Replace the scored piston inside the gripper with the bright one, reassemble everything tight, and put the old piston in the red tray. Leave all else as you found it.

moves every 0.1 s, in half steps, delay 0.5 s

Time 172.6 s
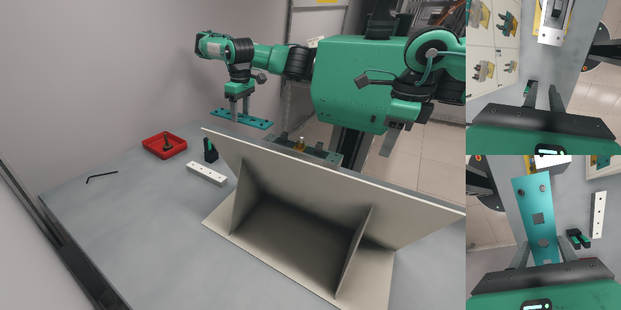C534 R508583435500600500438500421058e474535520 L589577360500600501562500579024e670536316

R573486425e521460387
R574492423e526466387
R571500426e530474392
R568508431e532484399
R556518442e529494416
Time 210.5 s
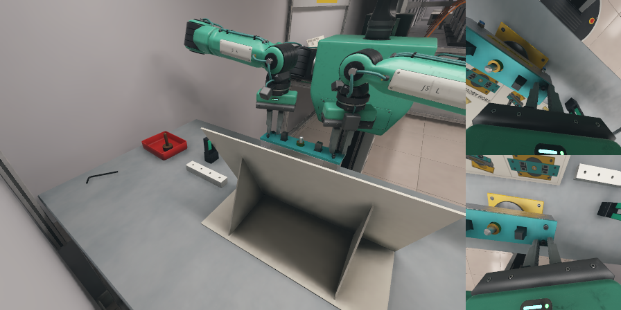C534 R532586409500600500403500524018e473524479 L571588380500600500600500491018e641541319

R503498500500386500500e496518495 L503498500500386500500e503480502
R502498501500384500500 L503498500502384501500
R502498501500384500500 L502498501502384501500e504476505
R502498501500386500500 L502498501500386500500
R503498500500386500500e497512498 L502498501500386500500
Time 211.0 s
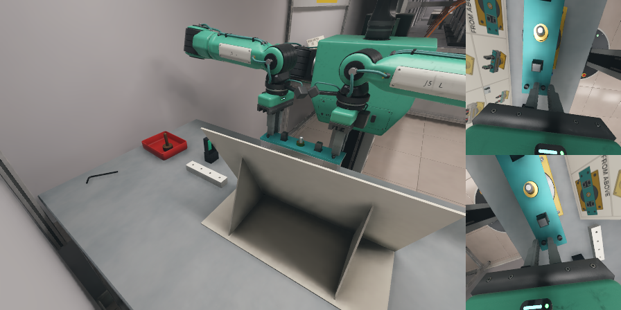C534 R532587409500600500431500428018e472529479 L572588380500600500558500582018e642535319

R502500501501386498500 L502498501500386500500
R503498500501386498500 L502498501502384501500e502476507
R502498501498384499500 L502498501502384501500
R503498502498384499500 L504498501500386500500
R503500502500384500500e498514496 L502498501500386500500e504474508
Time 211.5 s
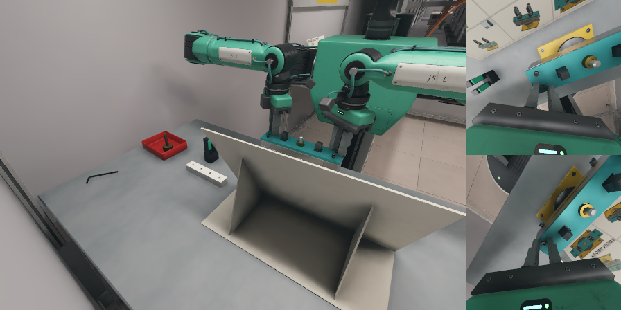C534 R532586409500600500528500404018e471534478 L572588380500600500458500591018e643529320

R503498500500392500500 L502498501500392500500
R503498500500432500500 L502498501500432500500
R502498501500474500500 L503498500500474500500
R502498501
R502498501500500500482 L502498501499500502482
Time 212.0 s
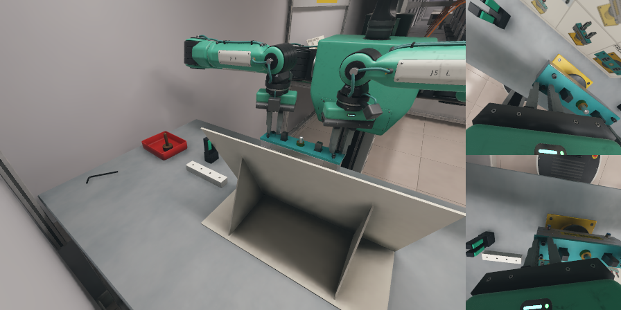C534 R532586409500600500597500476018e470538477 L572588380500600500400500510018e644523322

hold
hold
hold
hold
hold
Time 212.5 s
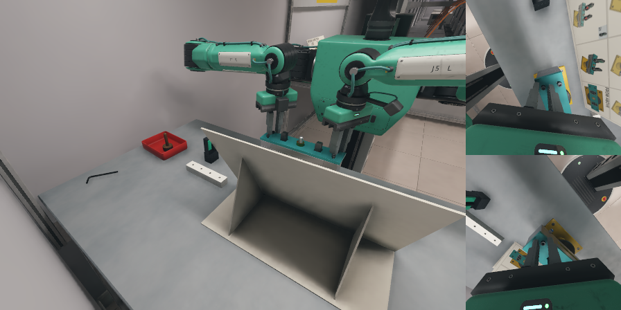C534 R532586409500600500596500528018e470540477 L572588379501600500409501459018e644519323

R504498501500548500500 L502498501502546501500
R504498501500594500500e502486501 L502498501500592500500e497528490
R504498501500614500500 L502498501500614500500
R503498502500616500500 L502498501500616500500e496526492
R503498502499616502500 L502498501500616500500
R503496502500616503500e503482500 L502498501500616500500
R503496502502616501500 L502498501500616500500
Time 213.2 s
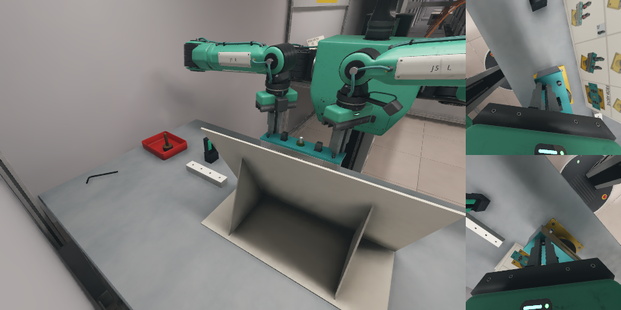C534 R532586409500600500599500516009e470540477 L572588379500600500405500470008e644520323

R503496502500614500500e503482502 L503498502500614500500e496524495
R503496502500614500500 L502498501500614500500
R503496502500614500500 L502498501500614500500
R503496502502616501500e504480501 L502496501499616502500e499520494
R503496502502614501500 L502496501499614502500
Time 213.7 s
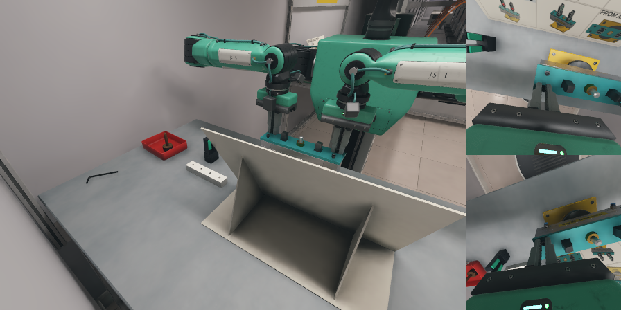C534 R532586409500600500563500422009e471535478 L572588379500600500426500568008e643527321

R503496502502616501500 L502496501499616502500
R503494502500614500500e504484501 L503496502500616500500
R503494502499614502500 L503496502500614500500
R503494502499616502500e506478502 L503496502499614502500e496518499
R502494504500616500500 L503496502499616502500
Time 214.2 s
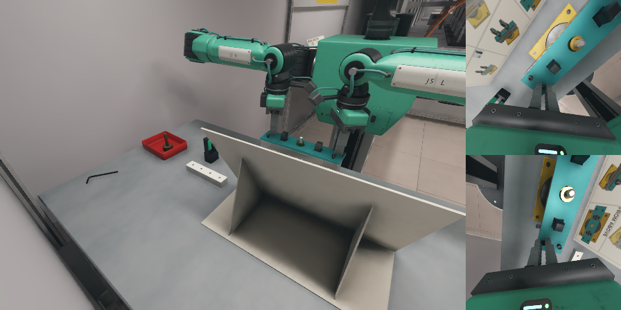C534 R532586409500600500465500406009e471531478 L572588379500600501521499598008e643533319

R505494504500614500500 L503496502500616500500
R505494504502614501500e507478500 L503496502500616500500e495516496
R505494504502616501500 L503496502500616500500
R505494504500616500500 L503496502499614502500
R505494504500614500500e506478502 L503496502499616502500
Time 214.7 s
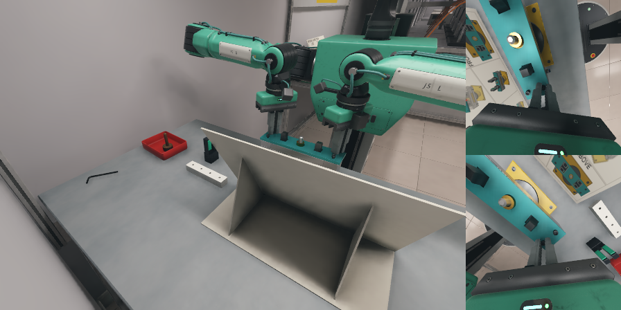C534 R532586409500600500401500484009e473526479 L571588379500600500595500530008e642539319

R505492504500614500500 L503496502500616500500
R505492504500616500500 L502496501500616500500
R505492504500616500500e510476500 L502496501500616500500e498514499
R505492504502608501500e510472500 L503496502500608500500
R505492504502568501500 L503496502500568500500
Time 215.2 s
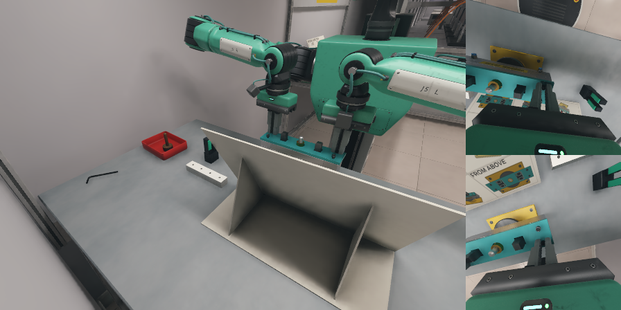C534 R532587409500600500437500577009e474521480 L571587379500600500574500433009e641543318

L503496502500528500500
R503492502500504500500
hold
R503492502500500500510 L503496502499500502511
R503492502500498500509
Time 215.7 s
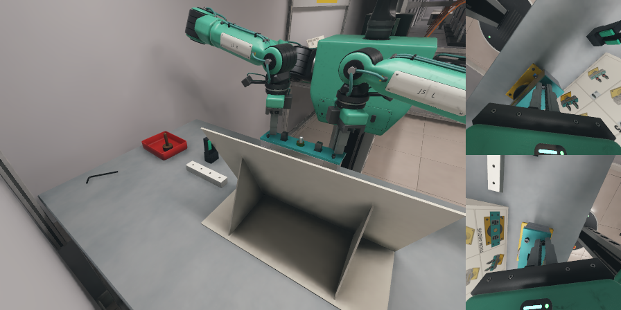C534 R532587409500600500534500594009e476515480 L571587380500600500481500402008e640547318

R503494502
hold
R500500500500492500500 L501500498503492500505
R502500501500454500500 L503496500502454501500
R503498500500412500500 L503490500500412500500
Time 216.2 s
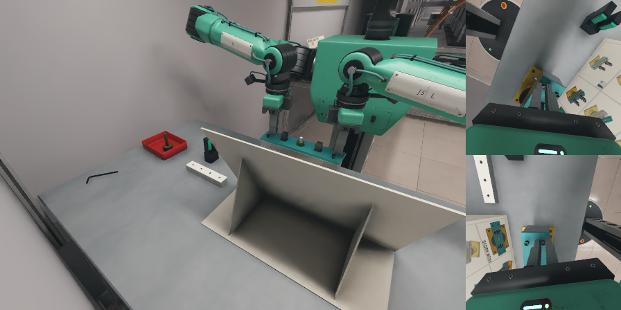C534 R532586409500600500545500589019e477514480 L571587379500600500469500405008e639547318

R504498501500390500500e492522494 L502486501500390500500e500476500
R502500501500384500500 L502486501500384500500e504474501
R502500501501384498500 L502488501500384500500e504474501
R502498501501386498500 L501490498500386500500e503476502
R502498501500386500500 L498492496500386500500e504480501
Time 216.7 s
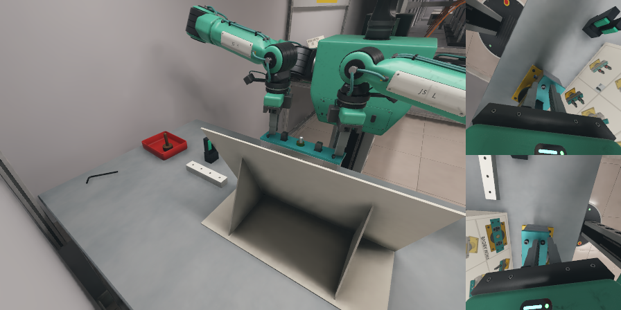C534 R532586409500600500532500595018e476515481 L572587380500600501482501402024e640547318

R503500500500384500500 L496496495500384500500e504482501
R503498500500384500500 L494498491500384500500
R502498501501384498500e495520496 L493498490500384500500
R503500502501386498500 L491500488500386500500
R503498502500386500500 L491500488500386500500e506476502
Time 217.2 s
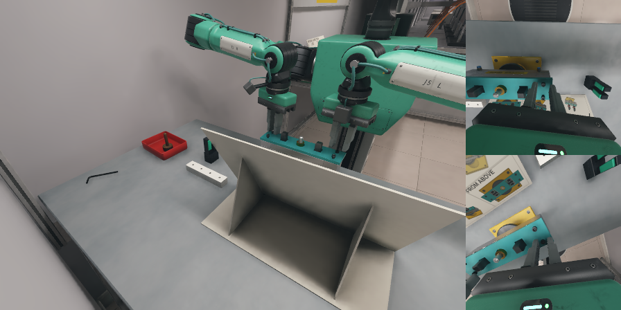C534 R532586409500600500436500576018e474521480 L571584379500600500575500434024e641540319

R502498501500384500500 L493498487500384500500
R502498501500384500500e495518496 L493498487499384502500
R503500500500386500500 L493500490500386500500
R503500500500386500500e496516495 L493500490502386501500
R503500500501384498500 L496504495502386501500
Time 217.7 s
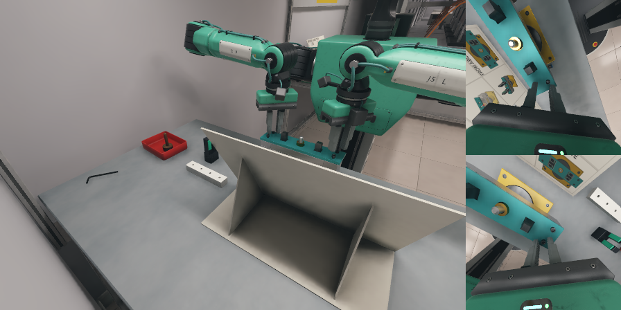C534 R532586409500600500402500482018e473526479 L569584377500600500595500532024e642536319

R502498501501384498500e497516498 L500506497500384500500e502480504
R503498502500384500500 L500506500500384500500
R503498502498386499500 L502506501500386500500
R502500501500386500500e498516496 L503506502500386500500
R500500500500386500500 L502506501500386500500e504476505
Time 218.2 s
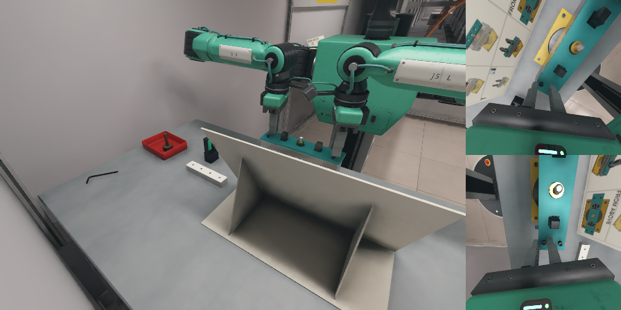C534 R533586409500600500466500406018e471531478 L567584373500600500520500598024e643530320

R503498500500384500500 L502506501500384500500
R504498501498384499500 L503502500499384502500
R503500502500384500500e498516496 L503502500500384503500
R502498501500394500482 L502500501502392501476
R503498500500432500500 L502498501500432500500
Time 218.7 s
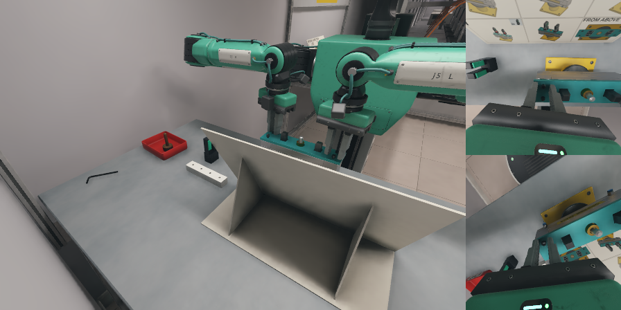C534 R532586409500600500564500424018e471535477 L566586373500600500425500566024e643526321

R502498501500474500500 L502498501500474500500
hold
hold
hold
R504498501501548498500 L503498500500546500500e500508497
